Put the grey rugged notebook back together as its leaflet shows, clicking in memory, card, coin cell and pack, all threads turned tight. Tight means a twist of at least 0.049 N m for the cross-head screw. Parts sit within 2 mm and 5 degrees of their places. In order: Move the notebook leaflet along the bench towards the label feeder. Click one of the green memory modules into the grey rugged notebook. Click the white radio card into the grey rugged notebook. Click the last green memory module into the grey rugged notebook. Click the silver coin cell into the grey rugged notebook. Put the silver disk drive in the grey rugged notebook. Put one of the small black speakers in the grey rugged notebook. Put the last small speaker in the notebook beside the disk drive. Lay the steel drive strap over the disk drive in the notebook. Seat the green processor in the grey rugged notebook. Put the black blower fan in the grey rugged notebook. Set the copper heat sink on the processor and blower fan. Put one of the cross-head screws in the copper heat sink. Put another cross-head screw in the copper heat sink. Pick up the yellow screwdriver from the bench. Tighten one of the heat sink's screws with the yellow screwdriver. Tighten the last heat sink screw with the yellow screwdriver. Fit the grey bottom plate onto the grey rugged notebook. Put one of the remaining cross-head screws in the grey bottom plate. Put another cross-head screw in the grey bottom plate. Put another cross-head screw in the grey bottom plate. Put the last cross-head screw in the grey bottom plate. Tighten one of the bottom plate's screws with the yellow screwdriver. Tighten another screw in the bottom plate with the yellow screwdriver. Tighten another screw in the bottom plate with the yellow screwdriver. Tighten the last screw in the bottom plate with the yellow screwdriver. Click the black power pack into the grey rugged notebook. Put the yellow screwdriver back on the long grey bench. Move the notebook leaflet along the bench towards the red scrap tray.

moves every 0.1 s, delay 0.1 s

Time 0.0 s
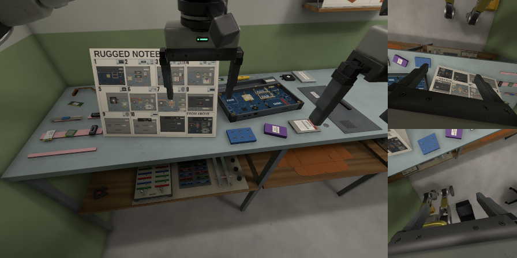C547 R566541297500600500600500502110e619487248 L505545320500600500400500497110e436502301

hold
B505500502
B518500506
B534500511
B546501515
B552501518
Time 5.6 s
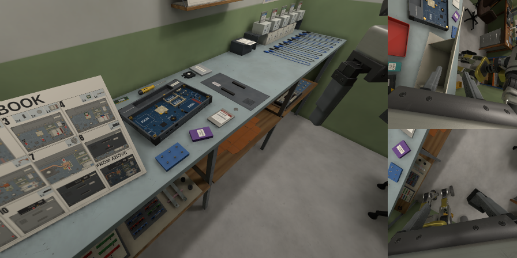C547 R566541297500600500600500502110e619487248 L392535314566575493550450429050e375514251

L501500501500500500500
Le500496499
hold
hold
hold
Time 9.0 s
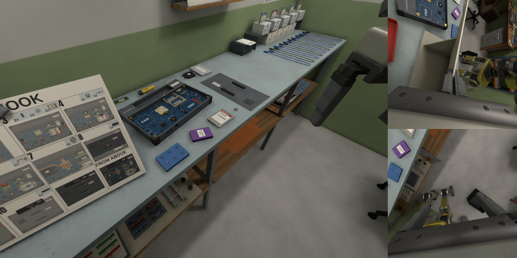C547 R566541297500600500600500502110e619487248 L405549312565575492549450428003e373519245

L500467501
L500473500
L500482500
L500491500
L500496500
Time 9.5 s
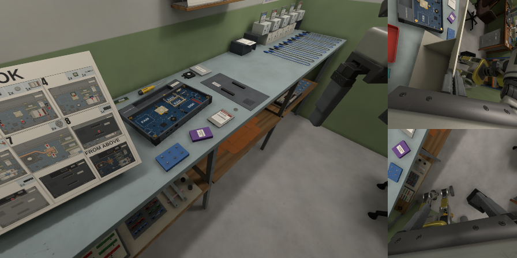C547 R566541297500600500600500502110e619487248 L406535312565575492549450428003e374516248

hold
hold
hold
B500500495
B501500485
B501500473
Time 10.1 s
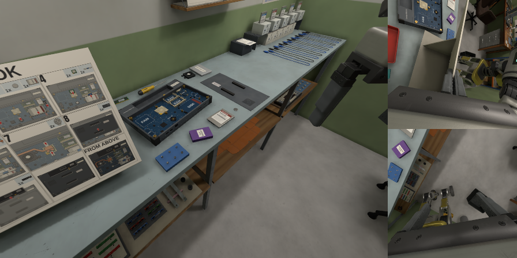C547 R566541297500600500600500502110e619487248 L406534312565575492549450428003e374516248

B502500462
L501499500 B502500452
R501500499 L501499501 B502500444
B502500437
L501499500 B503500430
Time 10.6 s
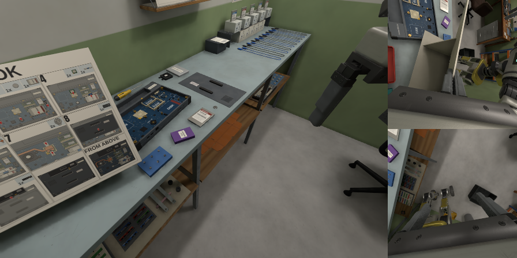C547 R566541297500600500600500502110e620487245 L406534312565575492549450428003e375515251

B504500425
B504500422
B503499421
B503499421
L501499499 B503500423
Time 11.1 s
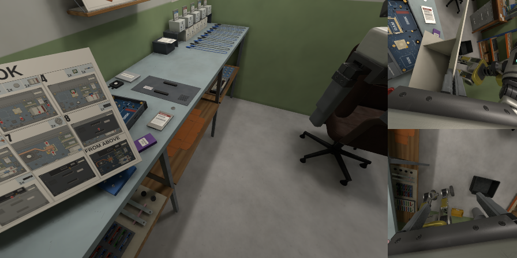C547 R566541297500600500600500502110e620487248 L406534312565575492549450428003e374515248

B503500426
B503500431
B503500437
B502500445
B502500454
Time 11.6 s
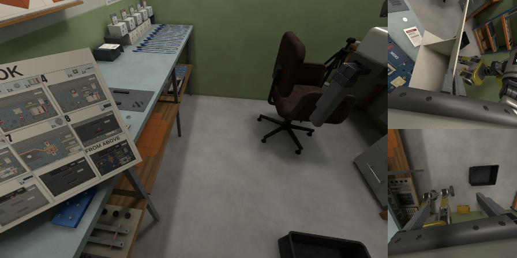C547 R566541297500600500600500502110e619487248 L406534312565575492549450428003e374515248

L499499499 B502500463
B501500474
B500500485
R499500500 L499499498 B501500495
B506500499
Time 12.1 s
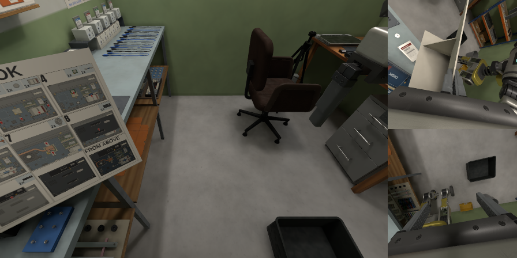C547 R566541297500600500600500502110e619487248 L406534312565575492549450428003e374515248

L499500500 B514500500
B523500499
B531500498
B539500497
B546500497
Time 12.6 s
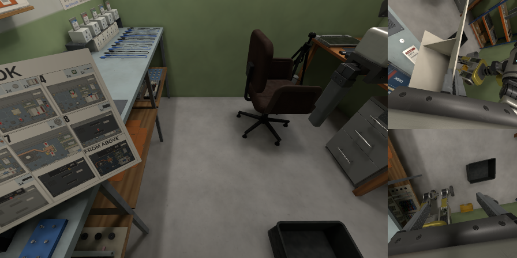C546 R566541297500600500600500502110e619487248 L406534312565575493549450428003e374516248

B552500497
B557499497
B561499497
B565500497
B568500496
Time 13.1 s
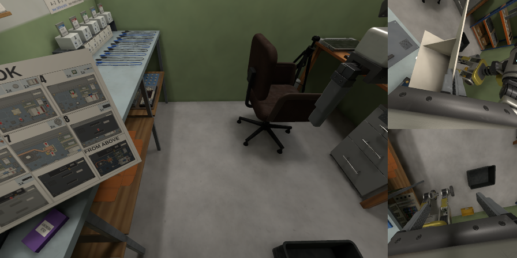C546 R566541297500600500600500502110e619487248 L406534312565575492549450428003e374516248

B570500496
B571500496
B571500496
B570500496
B568500496
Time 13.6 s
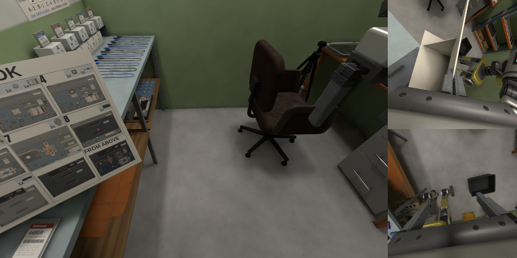C547 R566541297500600500600500502110e619487252 L406534312565575492549450428003e374516252

B565499496
B560499497
B555500497
B549500497
B543500498
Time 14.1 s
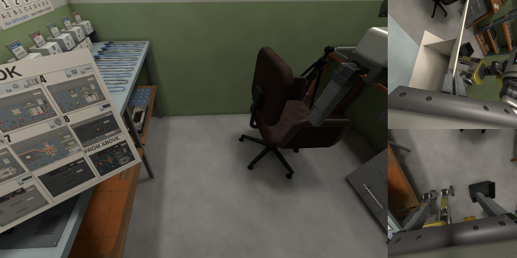C547 R566541297500600500600500502110e619487250 L406534312565575492549450428003e374516250

B536500498
B528500498
B520500499
B512500500
hold
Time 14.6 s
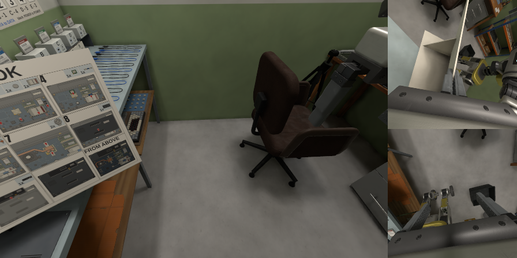C547 R566541297500600500600500502110e619487248 L406534312565575492549450428003e374516247

hold
hold
hold
R500500501
L500499500
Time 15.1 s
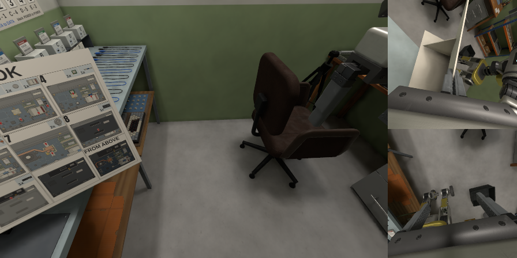C547 R566541297500600500600500502110e619487248 L406534312565575492549450428003e374516248

hold
hold
L495499507499494500500
L488499515499486500500
L479500528500475500500
L470500539500465500500
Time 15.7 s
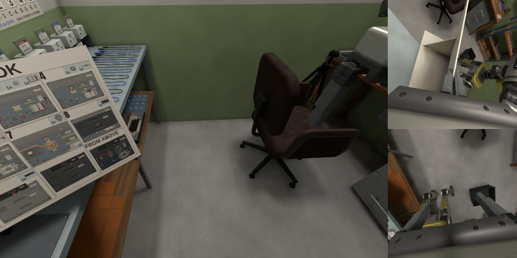C547 R566541297500600500600500502110e619487248 L404534314566575496553450432003e374516248

L462500546500458500500
L459500548500456500500
L463502543499460499500
L470506535499468499500
L481512521500480500500
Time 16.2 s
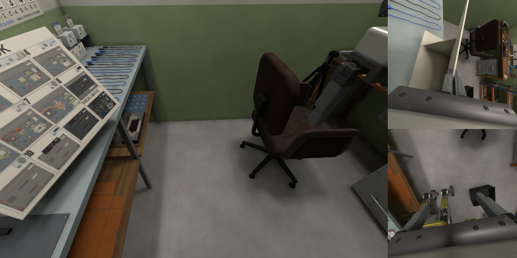C547 R566541297500600500600500502110e619487248 L384535338550575543586450488003e374516248

L491516510500491500500
L497518503499497499500
L500517501
L501512500500500500500
L501507499
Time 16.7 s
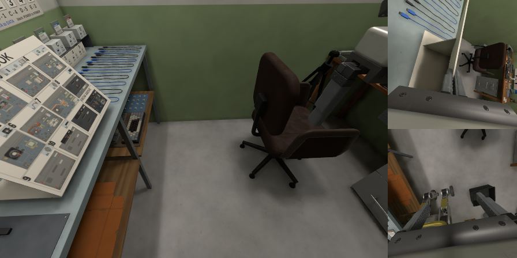C547 R566541297500600500600500502110e619487248 L379543344541576551587450505003e374518248

hold
hold
hold
hold
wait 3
L501501499
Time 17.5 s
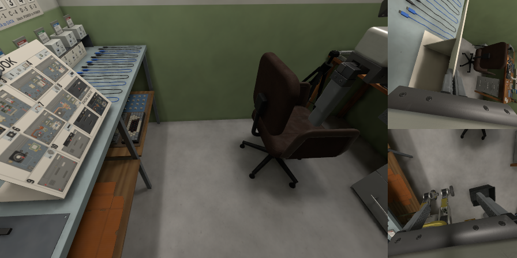C547 R566541297500600500600500502110e619487248 L379545344540576551587451505003e374518247

L500503499
L500503499
L500503500
L500504500
L500506499
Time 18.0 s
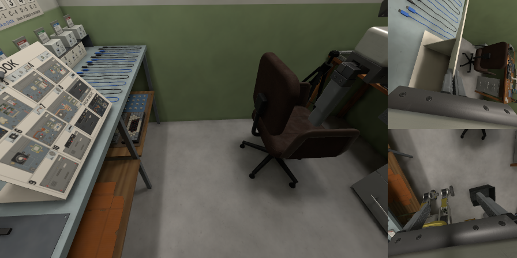C547 R566541297500600500600500502110e619487248 L379547344540576551587451505003e374519247

L500508499
L500508500500500499500
L500506500
L500503500
hold
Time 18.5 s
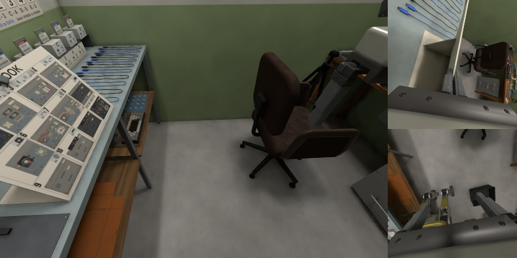C547 R566541297500600500600500502110e619487248 L379551344541575552586450504003e373520246

L501501500500500501540
L501501500500500501540
L500501500500500500532
hold
hold
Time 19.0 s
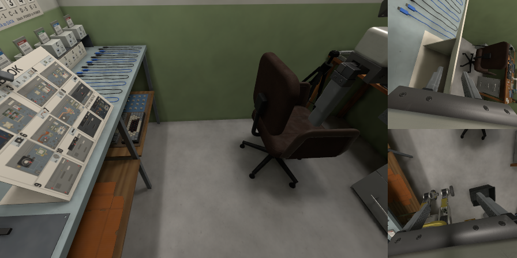C547 R566541297500600500600500502110e619487248 L379551344541575552587450504045e373520246

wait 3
L498497498
L496493495
L493487491
L491482488
L488477485
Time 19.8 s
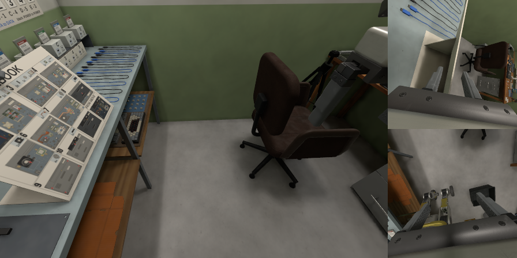C547 R566541297500600500600500502110e619487248 L377547341541575552587450504045e373520245

L488476483
L495476481498503501500
L505478478497508503500
L521481473495515505500
L534486469493521508500e501493497
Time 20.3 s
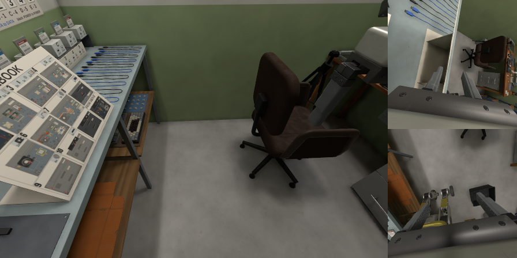C547 R566541297500600500600500502110e619487248 L375535331542578547588453499045e372519242

L542498468492527510500
L545512470491531512500
L542531473492532514500
L538544477494533515500
L535552479496533515500
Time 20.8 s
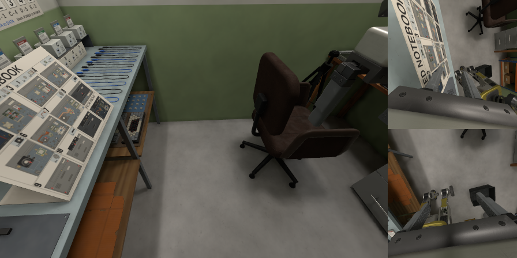C547 R566541297500600500600500502110e619487248 L395539316540590516587468463045e373518241

L534554481498533515500
L533554482500533516500
L533552483502533515500
L530548485504530513500
L527543488505526512500e503498512
